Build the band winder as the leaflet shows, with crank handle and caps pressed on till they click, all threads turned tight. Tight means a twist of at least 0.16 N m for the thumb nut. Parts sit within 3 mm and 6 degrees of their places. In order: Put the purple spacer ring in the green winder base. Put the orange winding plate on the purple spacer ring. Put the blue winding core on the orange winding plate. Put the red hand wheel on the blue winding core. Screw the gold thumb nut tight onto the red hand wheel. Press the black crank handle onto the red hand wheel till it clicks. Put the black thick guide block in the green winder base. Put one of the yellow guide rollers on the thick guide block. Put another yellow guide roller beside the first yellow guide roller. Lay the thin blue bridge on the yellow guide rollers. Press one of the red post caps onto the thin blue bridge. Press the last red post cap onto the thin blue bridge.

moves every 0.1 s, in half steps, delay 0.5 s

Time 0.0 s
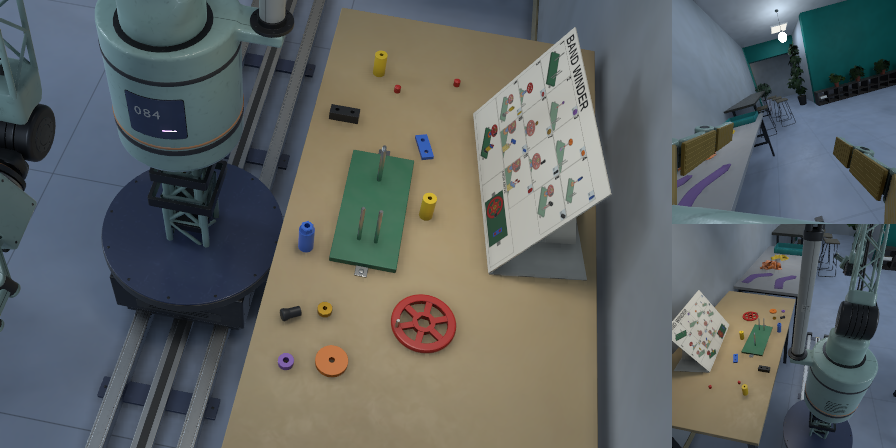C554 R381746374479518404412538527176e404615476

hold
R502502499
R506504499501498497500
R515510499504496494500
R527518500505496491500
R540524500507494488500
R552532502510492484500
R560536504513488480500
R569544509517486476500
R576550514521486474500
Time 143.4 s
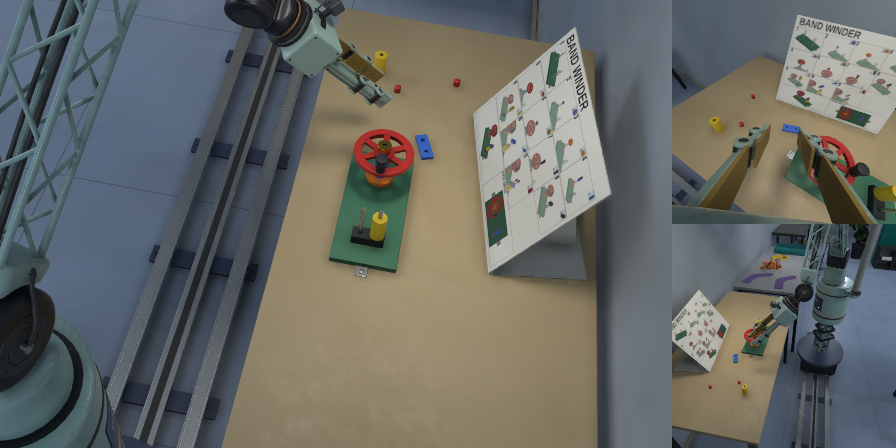C554 R537793553570569517525498403054e454630489

R497540599509480487500
R496538593509480487500
R498528570508484489500
R499520547508488494500
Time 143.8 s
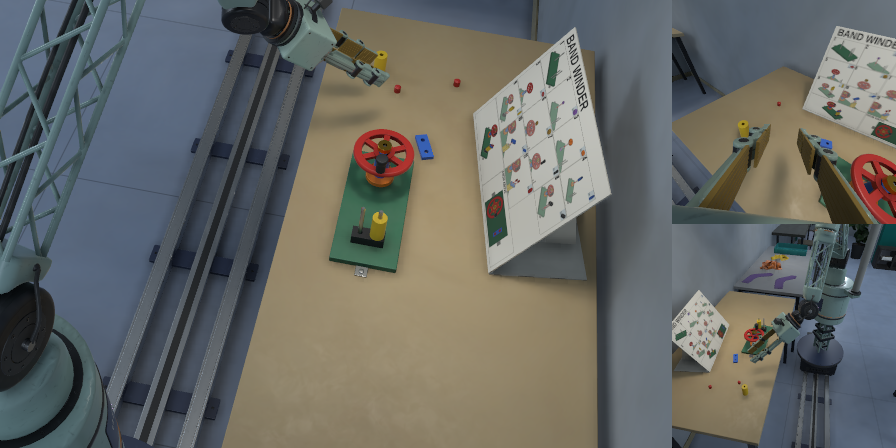C554 R536801575574561528537499407054e453644502

R502510521505492497500
hold
hold
hold
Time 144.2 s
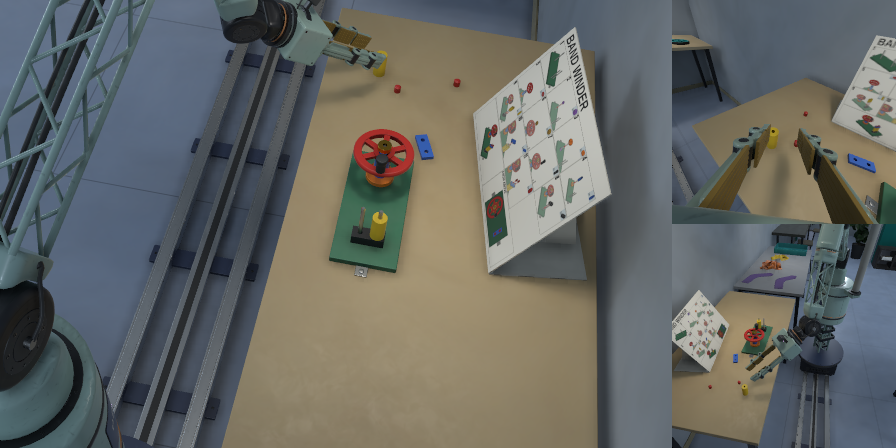C554 R535808594575553539546499411054e453658512

R500500500
hold
hold
R508514503
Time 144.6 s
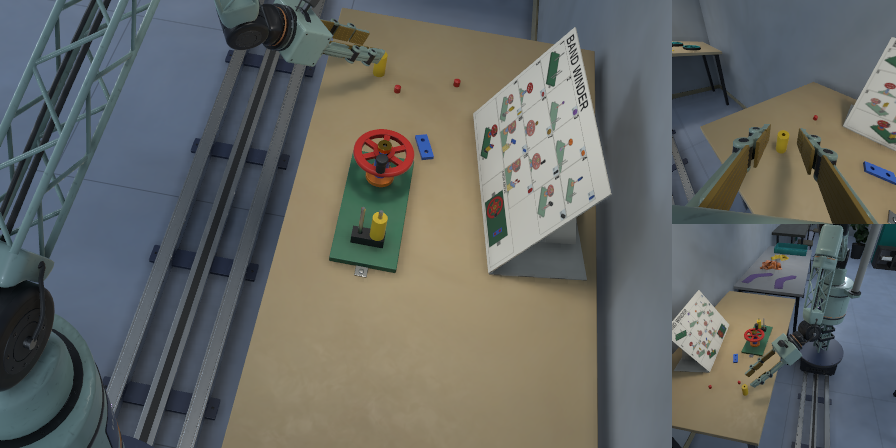C554 R535809597575551542549500413054e454660513

R518528509
R529546515
R533554517500498500500
R528546517
R519530511
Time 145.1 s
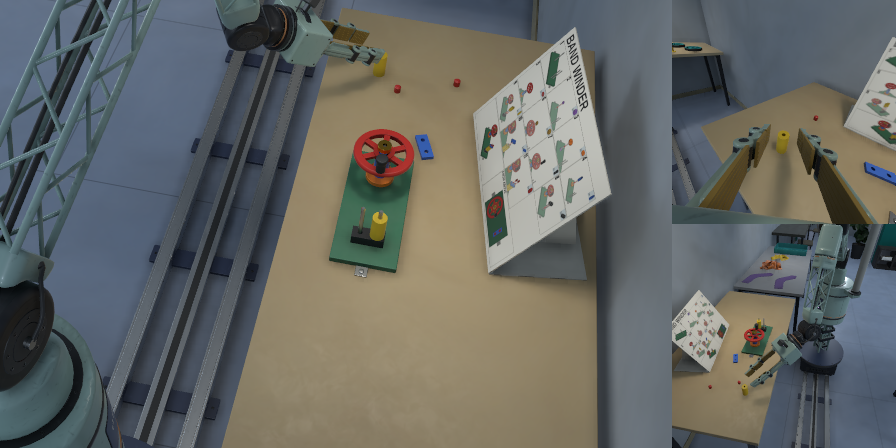C554 R535809597575551543550500413054e454660513

R507510505
hold
hold
hold
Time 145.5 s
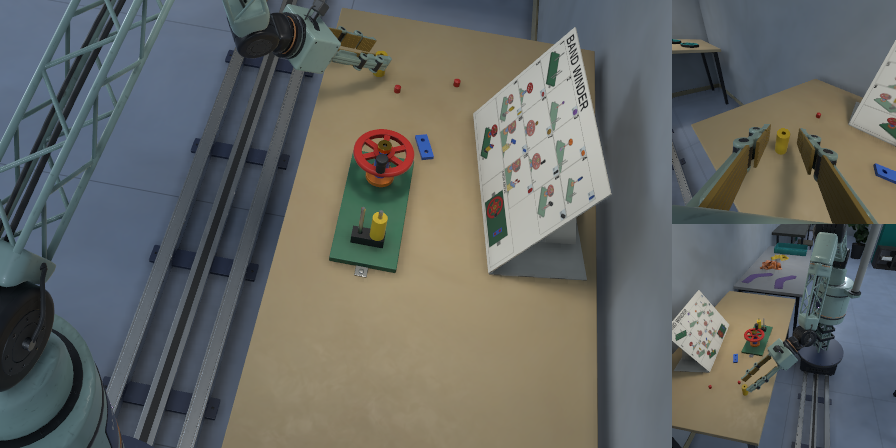C554 R542819600574552542549500413054e459671517

hold
R500502500500500500460
R500502500500500500460
R500500500500500500460
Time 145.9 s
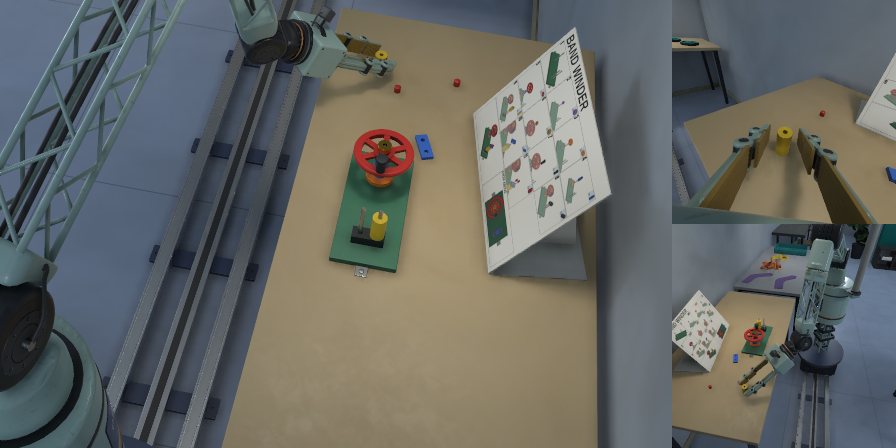C554 R543822601574551543550500413054e460672517

R500498500500500500460
R500500500500500500460
hold
hold
hold
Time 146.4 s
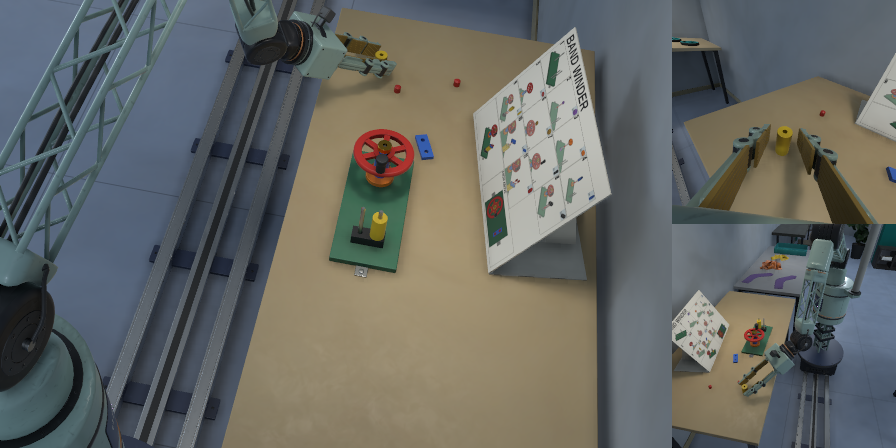C554 R543822601574551543550500413048e460672517

hold
hold
R493488495
R484474490
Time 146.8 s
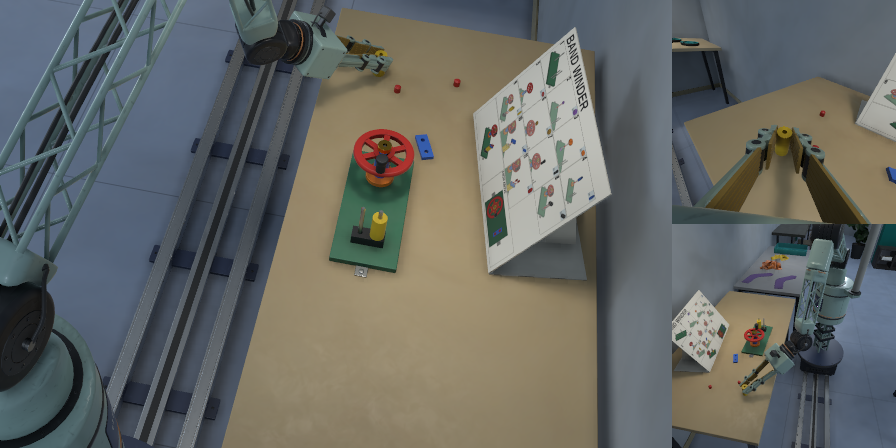C554 R543822601574551543550500413026e460672517

R478456477498504501500
R478446464498510501500
R481442438498514501500
R487442418500518500500
R492444406499520498500
R493446403497522499500
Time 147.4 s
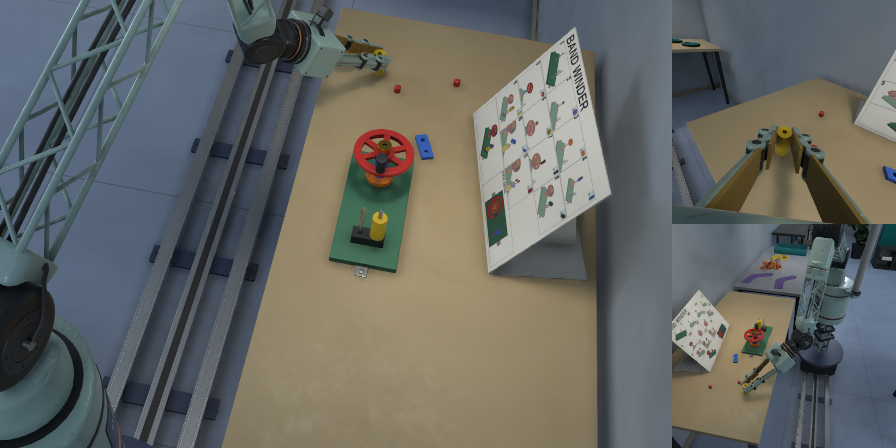C554 R541818600574551543550500414026e458667515

R493446403497522499500
R493446403497522499500
R492444402497522499500
R492446402497522499500
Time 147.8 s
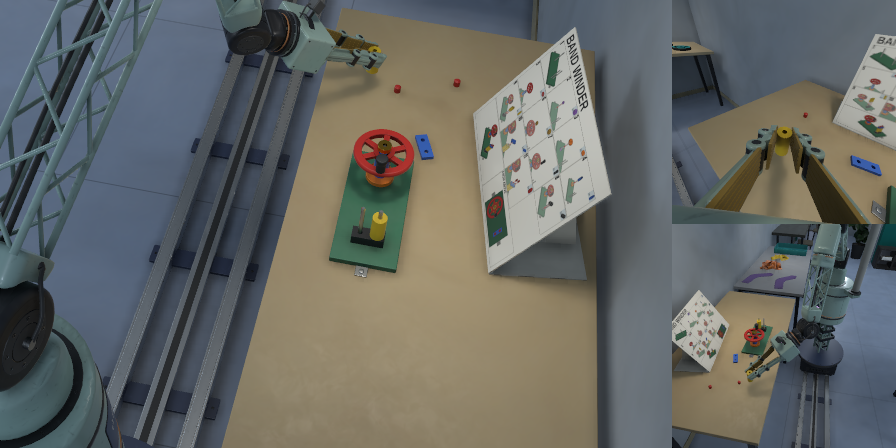C554 R538806585577552537542501409026e454653509

R491450400497522499500
R492456397497524499500
R493466394497524499500
R492474393497522499500
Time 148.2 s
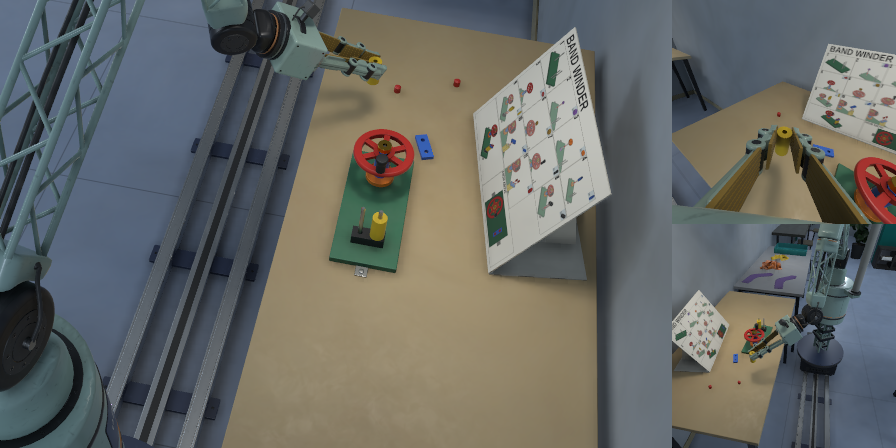C554 R536795565581551527531501405026e450640500

R491484391497522499500
R491490389497522499500
R492496386497522499500
R492500386497522499500
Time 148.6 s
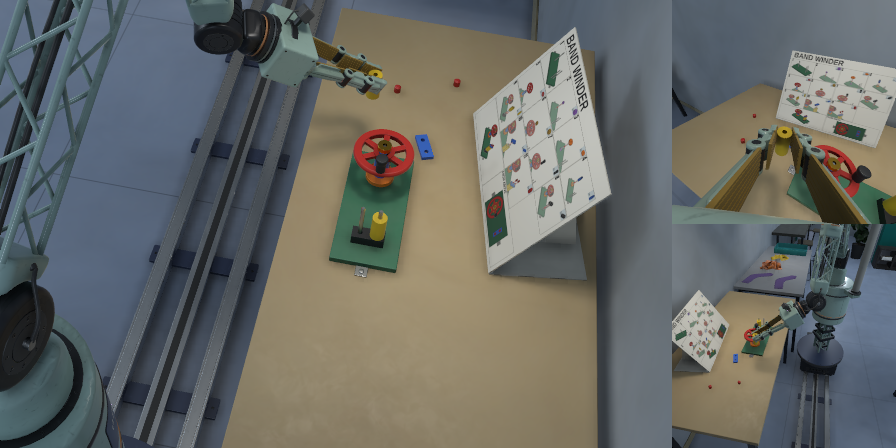C554 R534785543584552516518501402026e448629492

R491504389497522499500
R491512391497524499500
R491526395497524499500
R492538406497520499500
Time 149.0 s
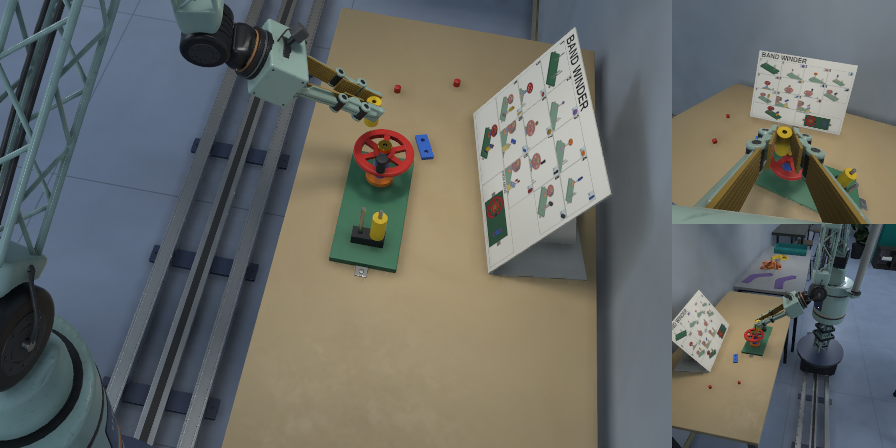C554 R532782520585552505505501400026e448624486

R495536429497516499500
R496528455498512501500
R497514479
R499506494498504501500
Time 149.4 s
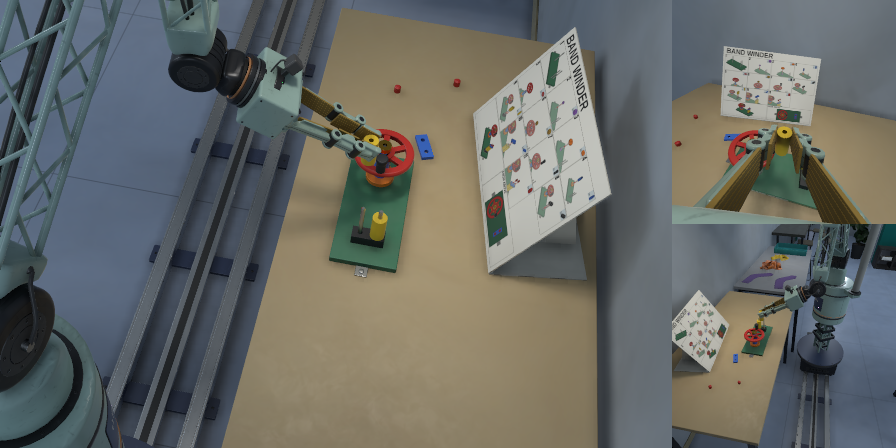C554 R530784497585552494492501400026e451624485

hold
hold
hold
hold
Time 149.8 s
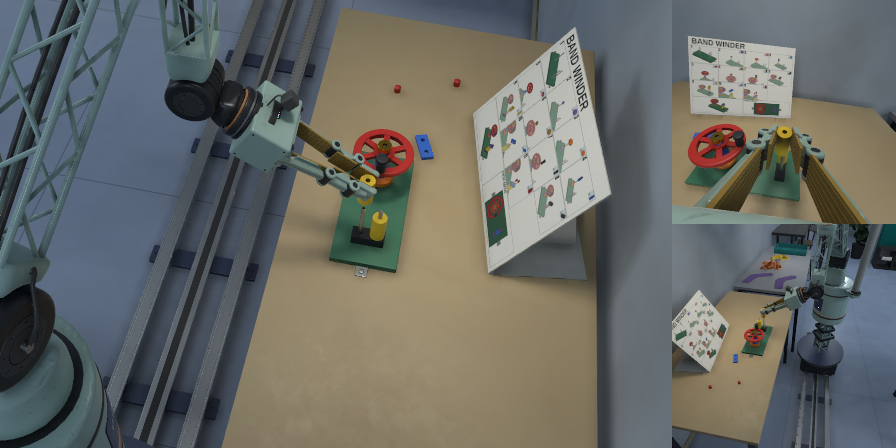C554 R529790484585551486483501401026e454629489

hold
R500508500
R500516500
R501522502
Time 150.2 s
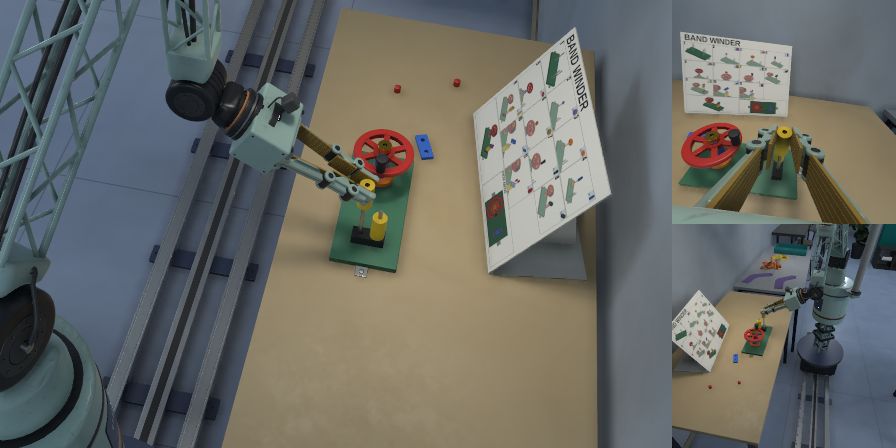C554 R529791484584551485482500402026e454629489

R498526501
R498544501
R500562500
R500572500
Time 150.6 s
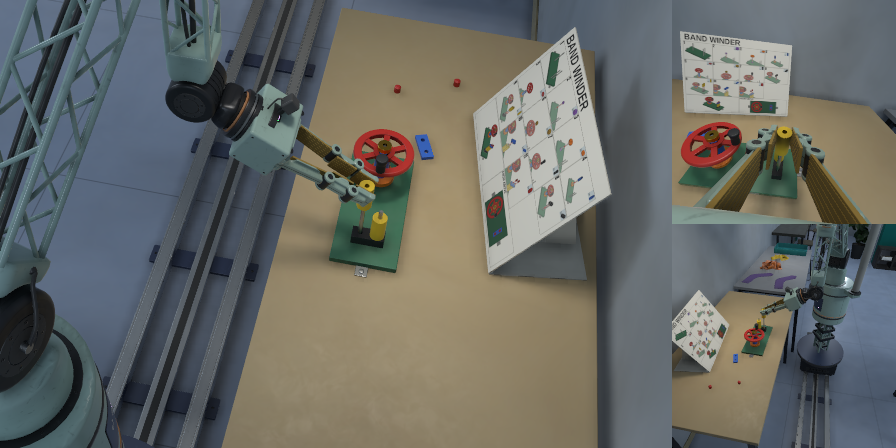C554 R529792483584552485482500402026e455631490

R500566500
R500550500
R500530500
R498510501
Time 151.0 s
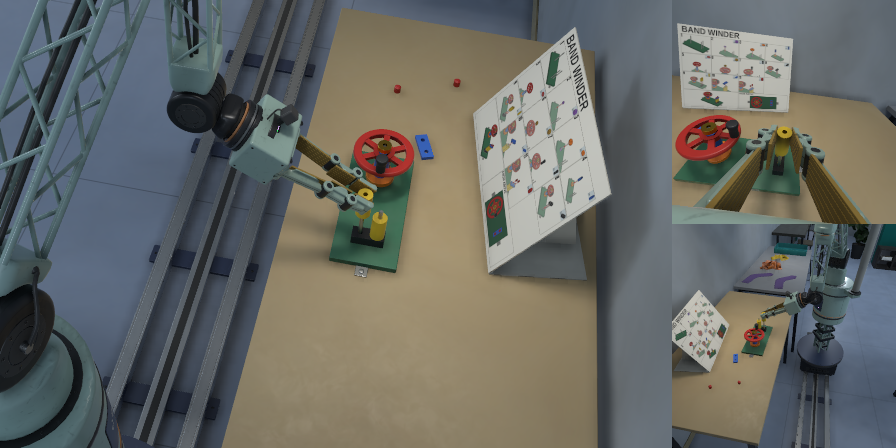C554 R529801484585551485482500402026e458640497

R500502500
hold
hold
R500500500500500500514
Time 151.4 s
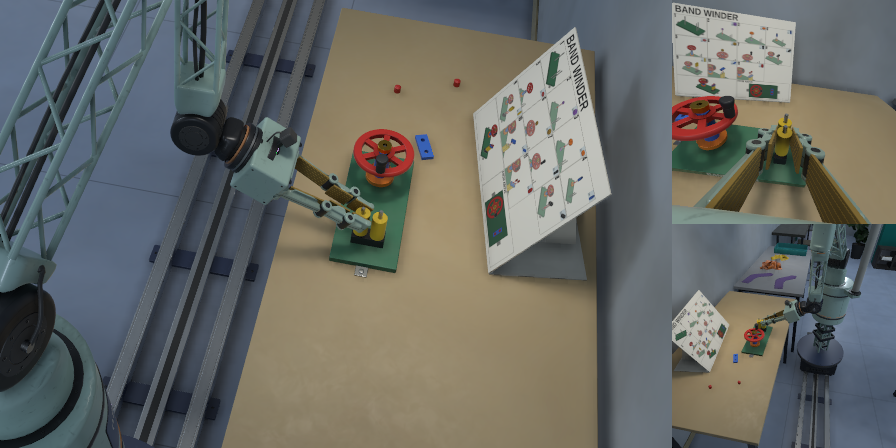C554 R529812484585551484482500402026e461652504

hold
hold
hold
hold
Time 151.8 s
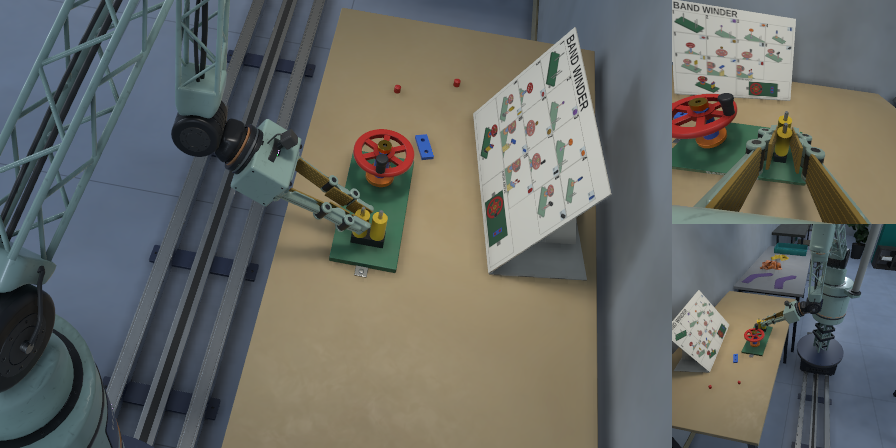C554 R529813484584552485482500402026e462651504

hold
hold
hold
R500484500
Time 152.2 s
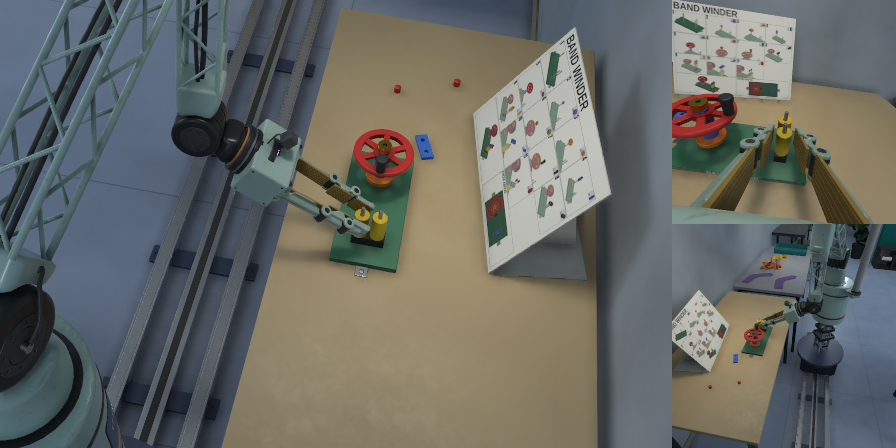C554 R529813484584552485482500402040e462651504

R500468500
R500452500
R500444500
R500434491
R503428479
R509432454
R511440435
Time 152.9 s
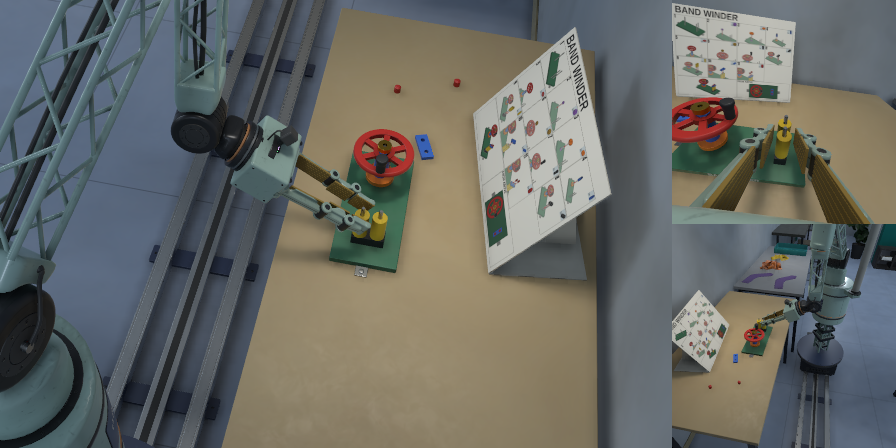C554 R529808484584552485482500402040e460645500

R509464436
R506488453
R504502476
hold
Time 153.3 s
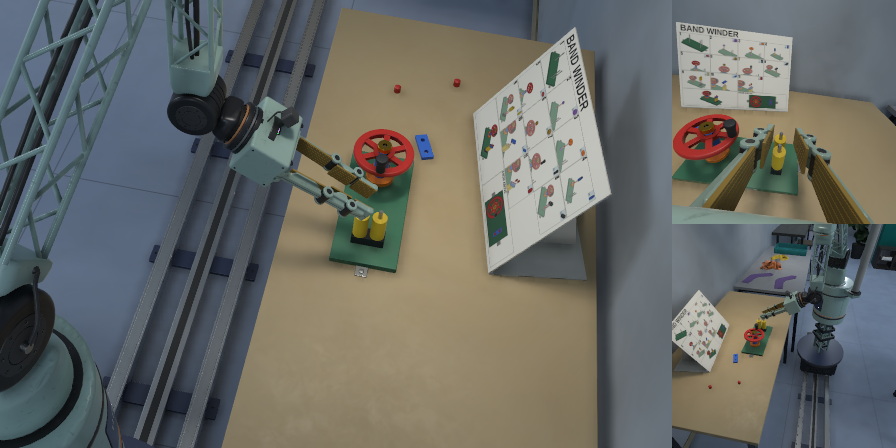C554 R530794481584552485482500402040e457630488

hold
hold
hold
B500501499
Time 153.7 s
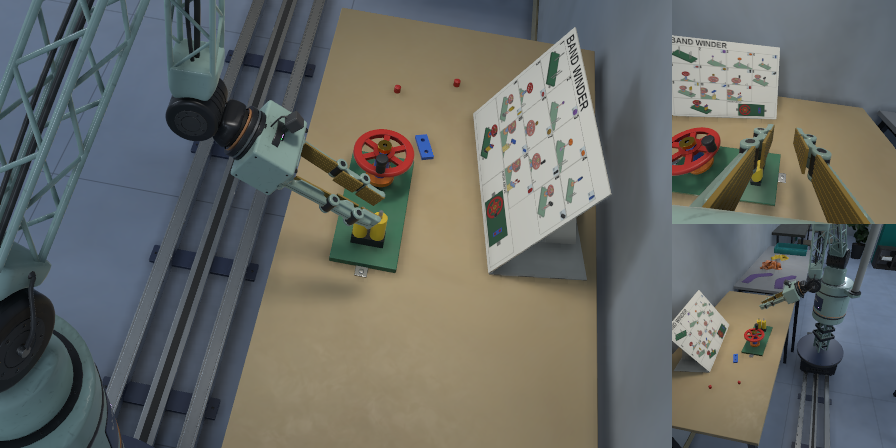C554 R531788469584552486483501401040e461625481

B502504496
B506509493
B508513490
B510517488
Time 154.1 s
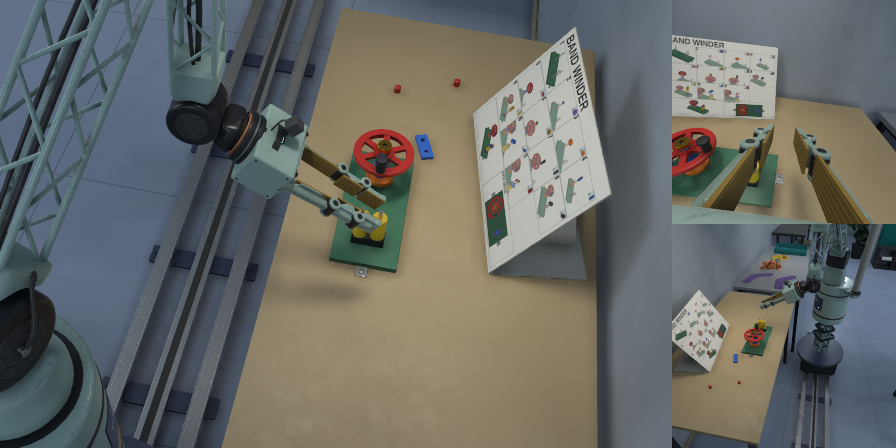C554 R531788468584552485482500402040e461626482

B512520485
B514524482
B515527480
B516531478
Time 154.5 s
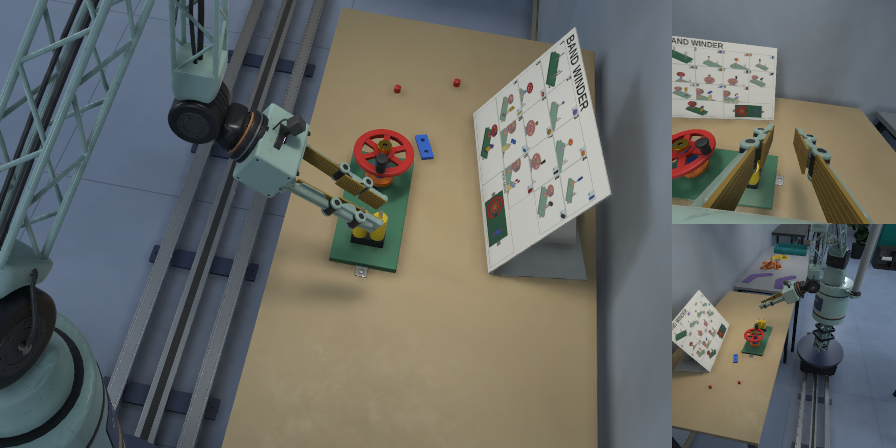C554 R533788469584552484481500402040e463626485

B518534476
B520538473
B520543470
B521547469
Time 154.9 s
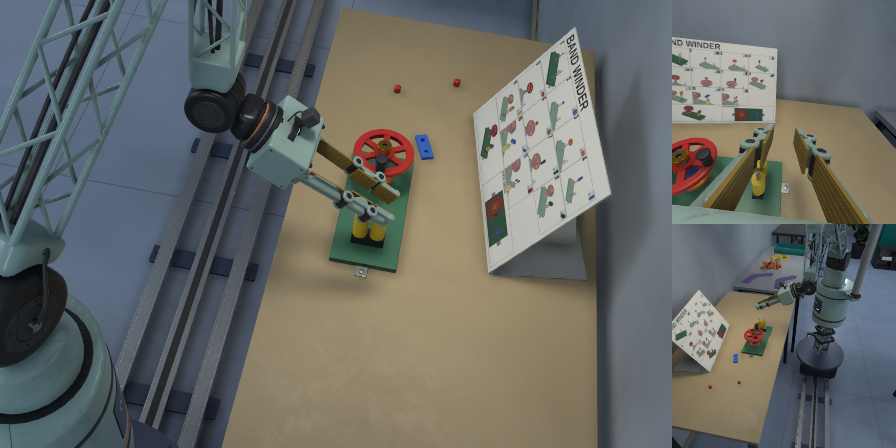C554 R539788473583552480476500403040e470626492

B522549468
B521553465
B520556463
B521560462
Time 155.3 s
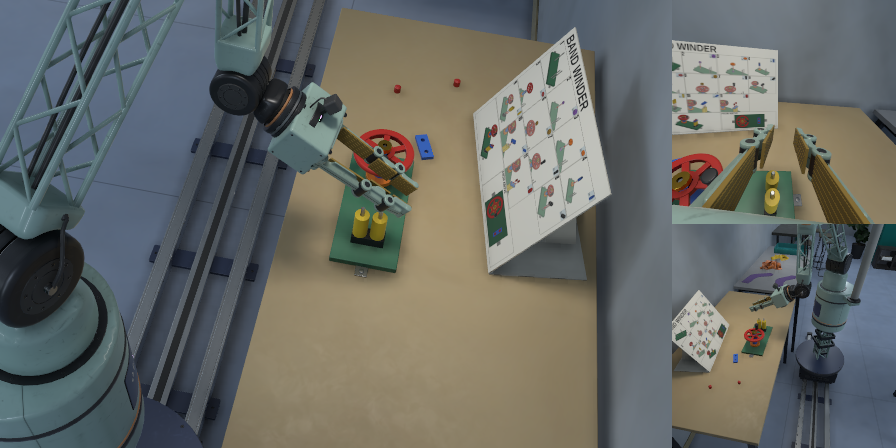C554 R548788479581552474469500405040e481626504

B520562461
B518565460
B516567459
B515569459
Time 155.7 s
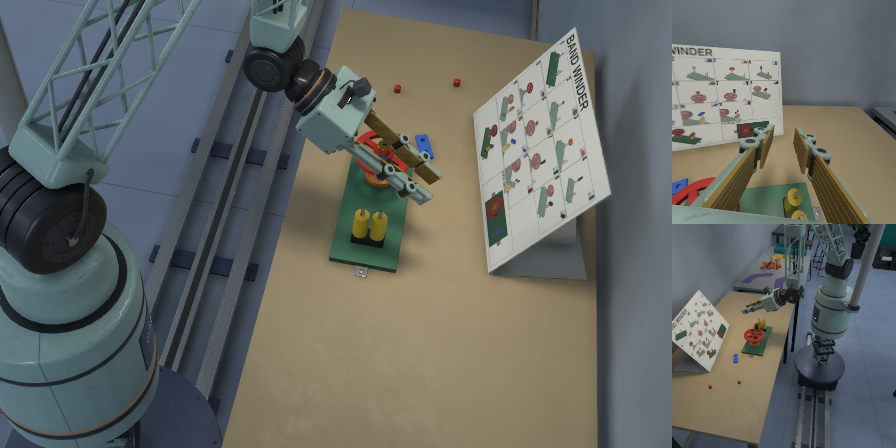C554 R558788487578552466460500409040e495626519

B513571458
B511572458
B509572458
B506572458
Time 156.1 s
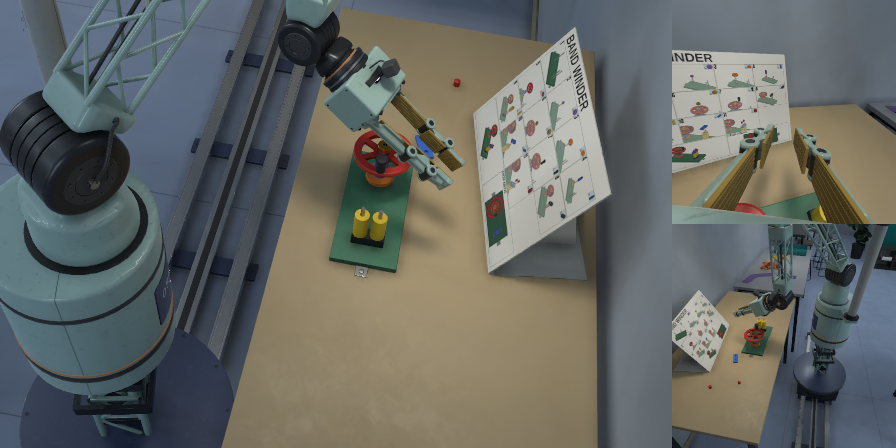C554 R569788496574552457449500414040e509626536

B504572457
B502571458
B500569459
B497568460
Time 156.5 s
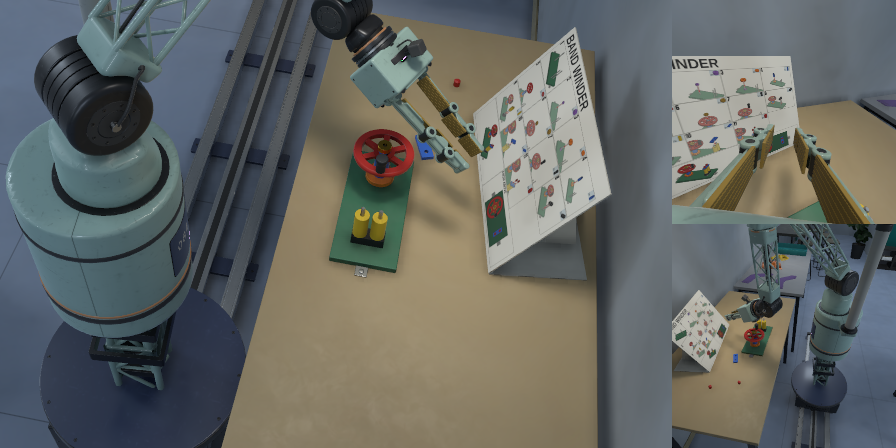C554 R578788506568552448439500421040e523626553

B495566461
B494563462
B493561463
B491558464
